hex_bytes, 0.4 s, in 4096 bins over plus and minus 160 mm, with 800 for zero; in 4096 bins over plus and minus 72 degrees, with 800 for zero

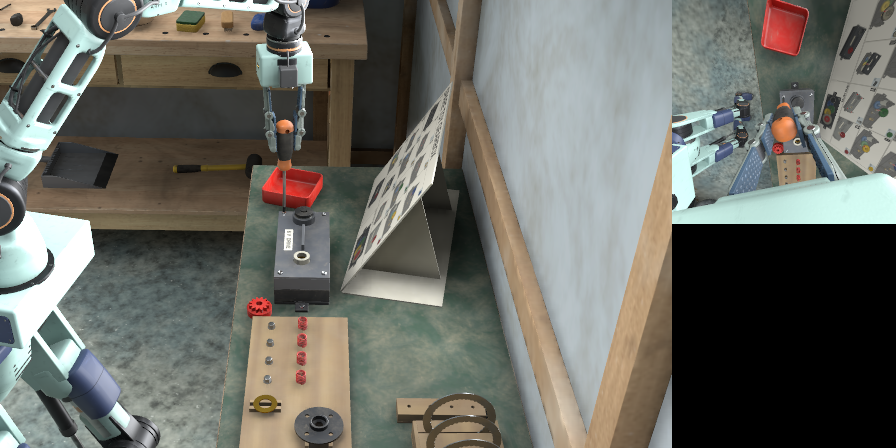R -76 813 1495, 0 100 0, 98 0 21, 32. Base. Camera 1051, 1 56 83, 100 -3 0

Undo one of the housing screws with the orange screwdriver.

8227F77FD7FA7FA248FFF800800800
